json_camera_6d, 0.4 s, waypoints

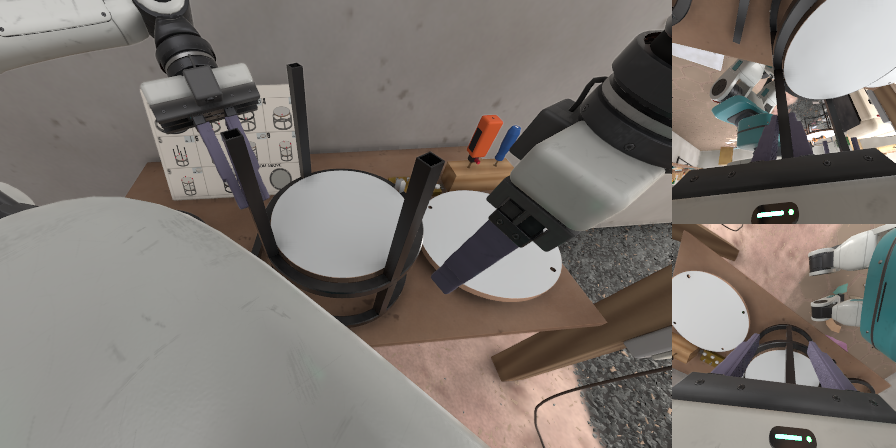R 157 37 281, -8 54 84, -84 42 -34, 90. L -120 -39 360, 39 91 14, 84 -41 35, 19. Base. Head 40 50. Camera 1159, 0 -64 -77
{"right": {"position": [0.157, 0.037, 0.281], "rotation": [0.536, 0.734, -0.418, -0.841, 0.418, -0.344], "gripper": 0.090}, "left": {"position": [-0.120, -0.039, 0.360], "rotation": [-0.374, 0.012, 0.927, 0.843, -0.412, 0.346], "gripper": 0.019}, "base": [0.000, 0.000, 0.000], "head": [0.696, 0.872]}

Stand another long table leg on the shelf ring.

{"right": {"position": [0.157, 0.037, 0.281], "rotation": [0.536, 0.734, -0.418, -0.841, 0.418, -0.344], "gripper": 0.090}, "left": {"position": [-0.120, -0.038, 0.360], "rotation": [-0.382, -0.002, 0.924, 0.843, -0.410, 0.348], "gripper": 0.040}, "base": [0.000, 0.000, 0.000], "head": [0.696, 0.871]}
